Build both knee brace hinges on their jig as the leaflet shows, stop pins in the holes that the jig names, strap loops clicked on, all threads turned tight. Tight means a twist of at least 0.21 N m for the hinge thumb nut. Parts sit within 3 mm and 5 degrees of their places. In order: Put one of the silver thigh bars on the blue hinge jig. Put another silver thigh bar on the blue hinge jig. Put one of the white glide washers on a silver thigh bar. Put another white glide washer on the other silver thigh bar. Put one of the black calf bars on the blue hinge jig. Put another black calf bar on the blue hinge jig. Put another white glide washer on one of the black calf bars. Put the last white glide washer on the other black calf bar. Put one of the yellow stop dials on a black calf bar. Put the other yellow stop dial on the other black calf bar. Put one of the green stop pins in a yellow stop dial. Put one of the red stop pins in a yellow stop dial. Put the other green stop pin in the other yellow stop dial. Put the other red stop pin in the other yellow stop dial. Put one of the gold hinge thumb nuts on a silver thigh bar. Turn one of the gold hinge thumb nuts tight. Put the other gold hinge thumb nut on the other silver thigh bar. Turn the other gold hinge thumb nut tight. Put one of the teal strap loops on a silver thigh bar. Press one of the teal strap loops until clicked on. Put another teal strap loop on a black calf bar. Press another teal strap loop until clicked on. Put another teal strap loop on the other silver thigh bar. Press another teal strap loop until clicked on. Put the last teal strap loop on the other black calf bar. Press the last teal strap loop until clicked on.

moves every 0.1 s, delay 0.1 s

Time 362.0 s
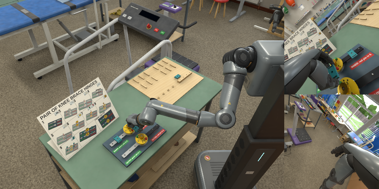C544 R706666575500600500534500594096t517487622i529606623m506607625r482607621e780634519 L490756445499600502571502430043t516484624i526424625m506424625r487458557e595702416

L483518450499501500500
L487527462499501500500
L493528478
L498525491
L500515498
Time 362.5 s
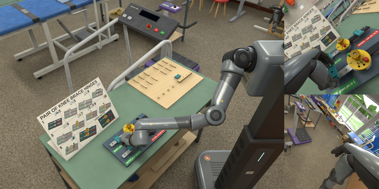C544 R706666575500600500534500594096t517487622i529606623m506607625r482607621e780634519 L483768425500600502570502429043t516484624i526424625m506424625r487458557e583699420

hold
hold
hold
L500500499
L500502499500499500500
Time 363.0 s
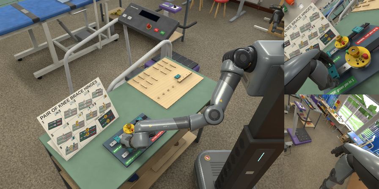C544 R706666575500600500534500594096t517487622i529606623m506607625r482607621e780634519 L483771424499600501570501429043t516484624i526424625m506424625r487458557e582700421

L500503499500498500500
L501504500
L501505500
L500506500
L500505500
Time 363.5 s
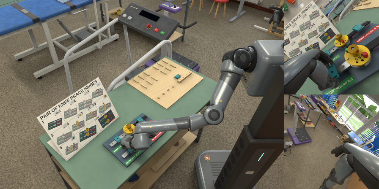C544 R706666575500600500534500594096t517487622i529606623m506607625r482607621e780634519 L483773424499600501572501430043t516484623i526424625m506424625r487458557e582701422

L500500500t503483497m500508498r500499499
hold
hold
hold
hold
hold
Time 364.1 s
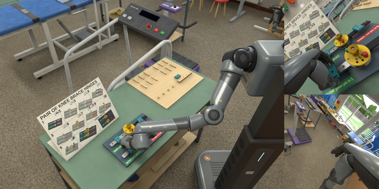C544 R706666575500600500534500594096t517487622i529606623m506607625r482607621e780634519 L483773424499600501572501430043t518484623i526424625m506424624r486457556e582701422

L500497501
L500495501t500484498
L500496500
L500498499
hold
hold
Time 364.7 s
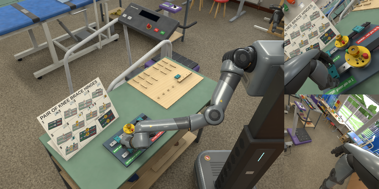C544 R706666575500600500534500594096t517487622i529606623m506607625r482607621e780634519 L483771424499600501572501430043t517484624i526424625m506424624r486457556e582701421

hold
L500501500500501500500
L499501500
L499503500
L500505501
L500505501
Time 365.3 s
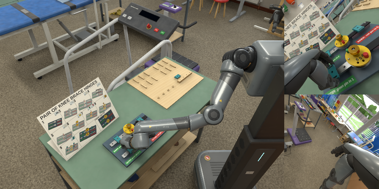C544 R706666575500600500534500594096t517487622i529606623m506607625r482607621e780634519 L483772424499600501571501430043t517484624i526424625m506424624r486457556e582700422

L500505500
hold
hold
hold
hold
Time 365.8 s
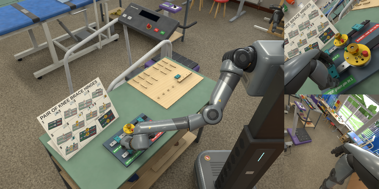C544 R706666575500600500534500594096t517487622i529606623m506607625r482607621e780634519 L483774424499600501571501430043t517484624i526424625m506424624r486457556e581701423

Lt501488498i500505499m500505499
L500499500t500497500i500502500m500502500
Lt500501500i500499500m500499500
L500498500t500501500i500499500m500499500
Lt500502500i500498500m500498500
L500497500t500502500i500497500m500498500
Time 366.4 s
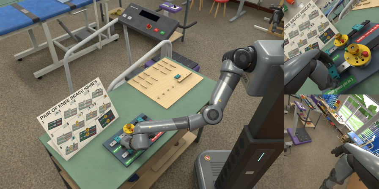C544 R706666575500600500534500594096t517487622i529606623m506607625r482607621e780634519 L483773424499600501571501430047t517486624i526423625m506423625r486457556e581701422

L501492500t500506500i501494500m500494500r500501502
L500488501t500507500i501493500m500492500r500502506
L494491506502500502500t500505500r500502507
L488495511504501504500t500502500r500502506
L485497514505501505500i500499500r500501505
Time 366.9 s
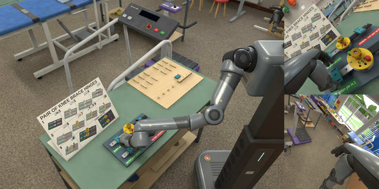C544 R706666575500600500534500594096t517487622i529606623m506607625r482607621e780634519 L481769426497600503571504430062t516493624i527415625m506414625r487459562e582700421

L486499513505500505500
L491503508
L497507503501500502500
L501508500500500501500r500500501
L502511499
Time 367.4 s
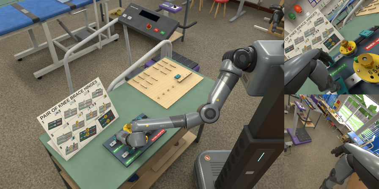C544 R706666575500600500534500594096t517487622i529606623m506607625r482607621e780634519 L476770431491599509570513430063t517494624i527414625m506414625r487460566e578701425

L501515499t500499500
L500518500t501499500
L501522500
L501524499
L502524499
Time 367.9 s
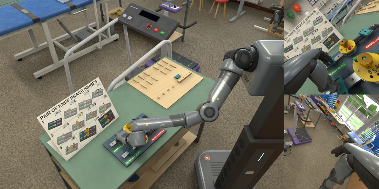C544 R707667575500600500534500594096t517487622i529606623m506607625r482607621e780634519 L476770431492599507570511429063t516494623i527414625m506414625r487460567e576701426

L502524499t501497501
hold
hold
hold
L502516499
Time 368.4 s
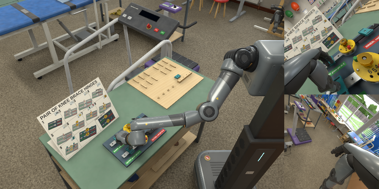C544 R708667575499600500534500594096t517487622i529606623m506607625r482607621e780634519 L476770431493600505570509429063t517493623i527414625m506414625r487460567e576701426

L502509499
L501503500t501498501
L501497500
L501487500
L502476503t501500500
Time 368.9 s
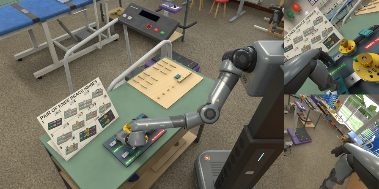C544 R705666575500600500534500594096t517487622i529606623m506607625r482607621e780634519 L476769431492599508570511429060t517491624i527414625m506414625r487460567e578701425

L510471515501503501500t500502500
L518471529500506501500
L525481543500508501500
L530491552500511500500
L532498556500514500500
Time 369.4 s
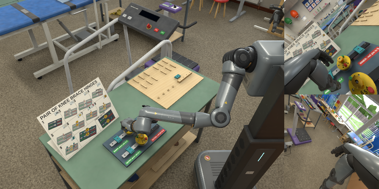C544 R706666575500600500534500594096t517487622i529606623m506607625r482607621e780634519 L485756445491599508563512423061t517492624i527414625m506414625r487460567e589702419

L532500556500515500500
L532501556500515500500
L532501556499516500500
L532501556499517500500
L532500556499517500500
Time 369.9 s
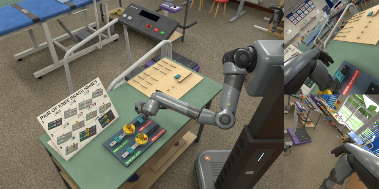C544 R706666575500600500534500594096t517487622i529606623m506607625r482607621e780634519 L503756476493599509538511408062t517492624i527414625m506414625r487460567e597706420

L532500555499518500500
L532500555499519500500
L532501555499518500500
L532500556499518500500
L532500556499519500500
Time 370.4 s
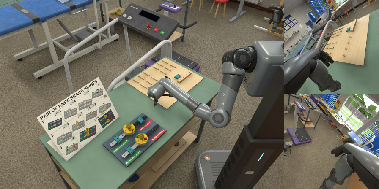C544 R706666575500600500534500594096t517487622i529606623m506607625r482607621e780634519 L522756507495600508504508400062t517492624i527414625m506414625r487460567e594709424

L532500556499519500500
L532500556499518500500
L532500556498518500500
L532500555498518500500e477509535
L532500555499517500500
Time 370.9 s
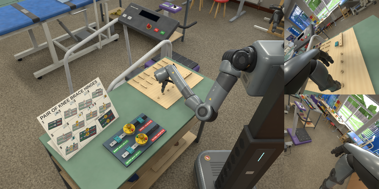C544 R706666575500600500534500594096t517487622i529606623m506607625r482607621e780634519 L540756537497600506469505405062t517492624i527414625m506414625r487460567e581713436

L532500556499516500500
L532500555498516500500
L532500556498515500500
L532501555499514500500
L532506555499513499500
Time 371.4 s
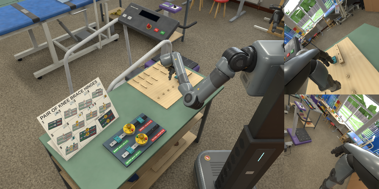C544 R706666575500600500534500594096t517487622i529606623m506607625r482607621e780634519 L558756568498600503442501419062t517492624i527414625m506414625r487460567e570716461

L531513552499511499500
L525524541499508500500
L518533529500505500500
L510532515501503500500
L504525505
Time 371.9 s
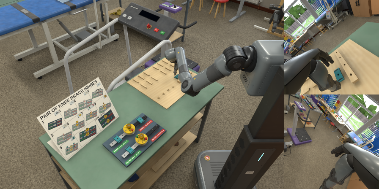C544 R706667575500600500534500594096t517487622i529606623m506607625r482607621e780634519 L572767591499600501429500429062t517492624i527414625m506414625r487460567e571716487

L501514500
L500505499
hold
hold
L499508500500500499500t499499500i500502500m500503500
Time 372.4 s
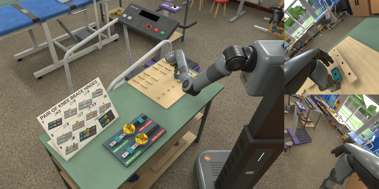C544 R706666575500600500534500594096t517487622i529606623m506607625r482607621e780634519 L572773591499600501429500430062t517492624i527414625m506414625r487460567e573717489

L499515499t499497500i500504500m500505500
L500514500501500499500i500504500m500505500
L500509500i500505500m500505500
L500504500t500497500i500505500m500505500
Li500505500m500506500
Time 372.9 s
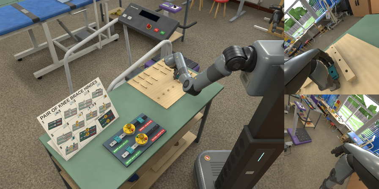C544 R706666575500600500534500594096t517487622i529606623m506607625r482607621e780634519 L572778591500600502429502430053t516490624i527420625m506420625r487460567e574717490

Lt500497500i500505500m500506500
Lt500497500i500505500m500506500
Lt500496500i499505500m500503500
Lt500501500i500503500m500500499
Lt501494499m500503498r500500499
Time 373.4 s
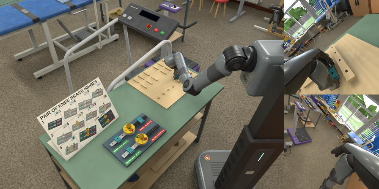C544 R706666575500600500534500594096t517487622i529606623m506607625r482607621e780634519 L572778591500600502429502430045t516488624i526426625m506426625r487460567e574717490

Lt501487498i500505499m500506498r500500497
Lt501482497i499507498m500508498
Lt501484498r500500497
Lt501483498i499509498m500510498r500500497
Lr500500497
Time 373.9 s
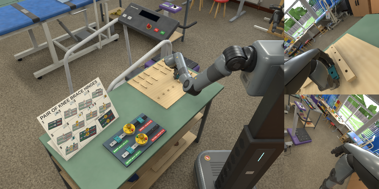C544 R706666575500600500534500594096t517487622i529606623m506607625r482607621e780634519 L572779591500600502429502430043t517486623i526426624m506427624r487460563e574718490

Lr500500497
hold
L500499500r500499497
L500490499e501501498
L499479497500499500500
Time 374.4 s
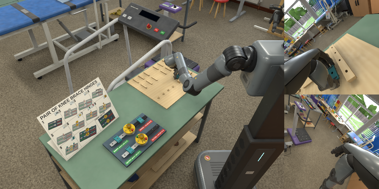C544 R706666575500600500534500594096t517487622i529606623m506607625r482607621e780634519 L572778591500600502429501430043t516487624i526427624m506428625r487459559e574718490

L494473486500497500500r500499499
L488471472500494500500
L483478457500489500500
L478488447500486499500r500499499
L477495443500484499500
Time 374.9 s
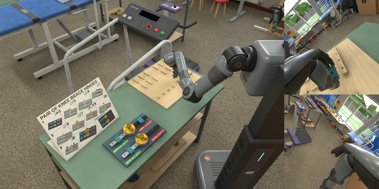C544 R706667575500600500534500594096t517487622i529606623m506607625r482607621e780634519 L566765577499600503438502421043t516487624i526427624m506428625r487458557e571718475

L477499443499482500500e517500443
L477500443499480500500
L477500443500479499500
L477500443500479500500
L477501443499478500500
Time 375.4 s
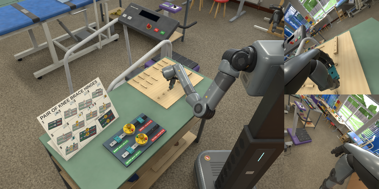C544 R706666575500600500534500594096t517487622i529606623m506607625r482607621e780634519 L553764545500600503471503404043t516487624i526427624m506428625r486457557e580716444

L477501443499478500500e535491464
L477500444500478500500
L477500444500477500500e527482467
L477500443499477500500e523478469
L477500443499478500500
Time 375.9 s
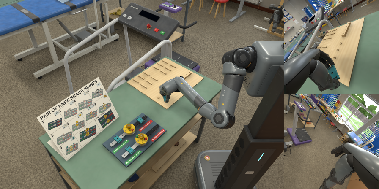C544 R706667575500600500534500594096t517487622i529606623m506607625r482607621e780634519 L539764514499600502514502401043t516487624i526427624m506428625r486457557e598709423

L477500443500479500500
L477500444500480500500
L477500444500481500500e523496495
L477501444500482499500e520498498
L478501445499483499500
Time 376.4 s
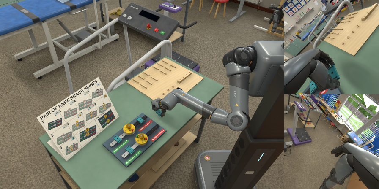C544 R706667575500600500534500594096t517487622i529606623m506607625r482607621e780634519 L526764482499600502551503414043t516487624i526427624m506428625r486457557e612703414

L479502449499485500500
L482504456500489500500
L487508468499493500500
L492510482499496501500
L497507493
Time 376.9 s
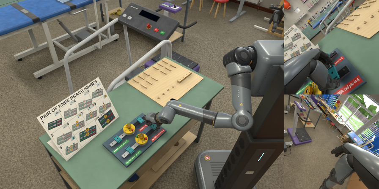C544 R706666575500600500534500594096t517487622i529606623m506607625r482607621e780634519 L517767459500600502568501427043t516487624i526427624m506428625r486457557e614700412

L500502498500499500500
hold
hold
hold
L499502501499500501500
L499504501
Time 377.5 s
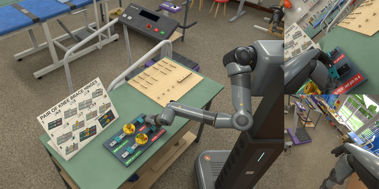C544 R706666575500600500534500594096t517487622i529606623m506607625r482607621e780634519 L516768458499600502569502428043t516487624i526427624m506428625r486457557e614700412

L500505501
L501505500
L500505500
L500505500
hold
